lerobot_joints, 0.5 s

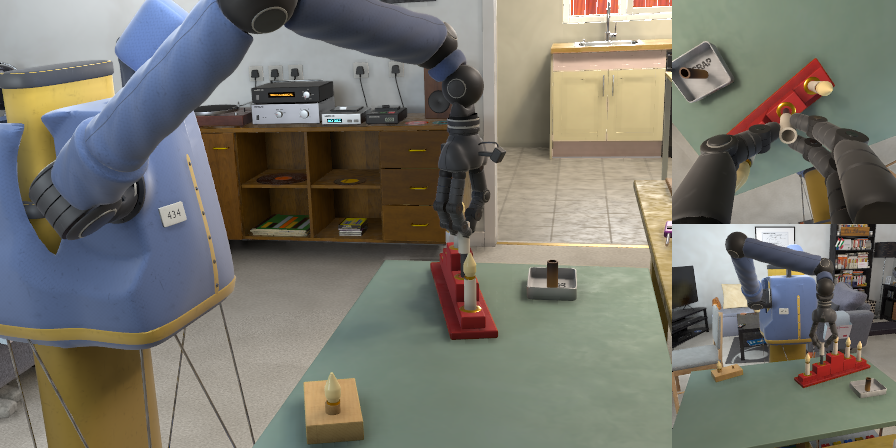R joints 130 10 -115 97 -67 36 -72, 727 81 183, 0 0 -100, -37 -93 0, 8, tips 0 -15 176, 15 17 177, -15 15 177. Torso joints 464. Camera 1118 -1446 615, -38 89 -26, 92 38 -6
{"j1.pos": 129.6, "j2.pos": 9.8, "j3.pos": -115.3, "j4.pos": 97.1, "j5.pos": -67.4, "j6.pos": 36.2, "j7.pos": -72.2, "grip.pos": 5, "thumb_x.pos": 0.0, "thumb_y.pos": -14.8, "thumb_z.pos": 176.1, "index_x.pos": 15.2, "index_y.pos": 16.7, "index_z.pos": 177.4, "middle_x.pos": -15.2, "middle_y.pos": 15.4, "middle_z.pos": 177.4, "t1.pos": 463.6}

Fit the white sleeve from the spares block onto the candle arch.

{"j1.pos": 126.5, "j2.pos": 9.9, "j3.pos": -115.8, "j4.pos": 98.4, "j5.pos": -66.0, "j6.pos": 32.6, "j7.pos": -70.7, "grip.pos": 0, "thumb_x.pos": 0.0, "thumb_y.pos": -0.4, "thumb_z.pos": 170.0, "index_x.pos": 15.2, "index_y.pos": 5.7, "index_z.pos": 173.3, "middle_x.pos": -15.2, "middle_y.pos": 5.9, "middle_z.pos": 173.7, "t1.pos": 463.4}
